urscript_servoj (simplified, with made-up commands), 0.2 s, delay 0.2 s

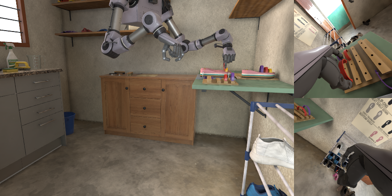R joints -3 20 125 28 -83 -6, 440 -300 1016, 0 0 -100, 94 34 0, 12, tips 15 27 108, 23 65 110, 5 44 74, -11 40 66, -27 38 59. L joints 20 21 90 54 -90 -57, 524 308 970, 0 -1 -100, -46 89 -1, 44, tips 15 -6 124, 24 -87 126, 5 -45 62, -12 -43 56, -28 -40 51. Torso joints 587. Base. Camera 928 -1146 1049, -59 78 -22, 79 61 0
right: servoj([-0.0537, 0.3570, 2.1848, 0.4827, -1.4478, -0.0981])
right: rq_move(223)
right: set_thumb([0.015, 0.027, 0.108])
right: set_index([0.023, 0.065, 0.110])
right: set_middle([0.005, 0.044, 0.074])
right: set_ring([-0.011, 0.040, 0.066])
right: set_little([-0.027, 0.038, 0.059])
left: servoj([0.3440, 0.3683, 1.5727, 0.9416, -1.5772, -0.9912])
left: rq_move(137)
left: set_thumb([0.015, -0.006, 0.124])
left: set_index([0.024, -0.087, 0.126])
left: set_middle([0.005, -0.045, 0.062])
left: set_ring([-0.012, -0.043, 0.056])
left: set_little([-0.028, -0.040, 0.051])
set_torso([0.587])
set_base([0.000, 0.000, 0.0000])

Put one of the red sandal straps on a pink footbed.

right: servoj([-0.0539, 0.3553, 2.1852, 0.4806, -1.4486, -0.0990])
right: rq_move(222)
right: set_little([-0.027, 0.037, 0.059])
left: servoj([0.2640, 0.6251, 1.5463, 1.2025, -1.5023, -1.0568])
left: rq_move(178)
left: set_thumb([0.015, -0.015, 0.124])
left: set_index([0.023, -0.078, 0.126])
left: set_ring([-0.012, -0.042, 0.056])
left: set_little([-0.027, -0.039, 0.051])
set_base([0.000, 0.000, -0.0002])
